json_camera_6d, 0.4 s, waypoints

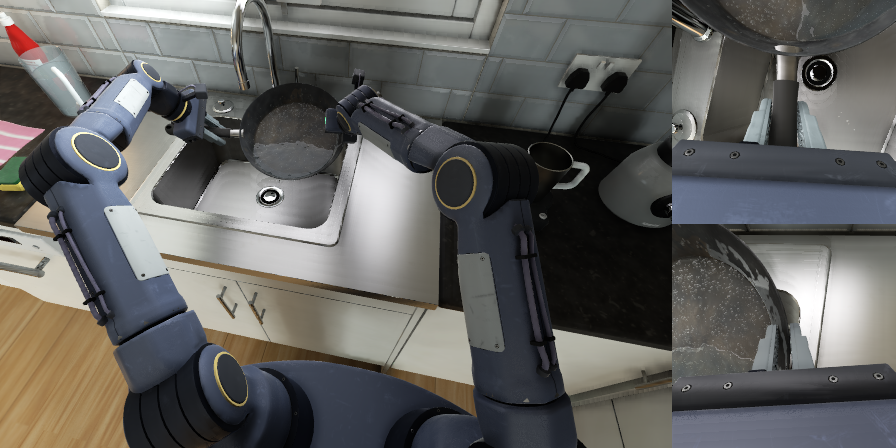R 22 -244 835, -10 -12 99, 99 3 11, 13. L -304 -232 851, 43 23 87, 2 96 -27, 26. Camera 629, 0 -58 -81
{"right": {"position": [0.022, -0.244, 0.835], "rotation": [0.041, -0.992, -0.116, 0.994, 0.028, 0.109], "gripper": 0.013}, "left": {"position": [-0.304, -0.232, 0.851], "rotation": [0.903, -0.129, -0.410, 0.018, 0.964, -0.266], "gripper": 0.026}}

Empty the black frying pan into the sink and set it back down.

{"right": {"position": [0.015, -0.251, 0.826], "rotation": [0.016, -0.966, -0.258, 0.998, 0.001, 0.058], "gripper": 0.000}, "left": {"position": [-0.307, -0.246, 0.852], "rotation": [0.889, -0.068, -0.453, 0.012, 0.992, -0.126], "gripper": 0.001}}
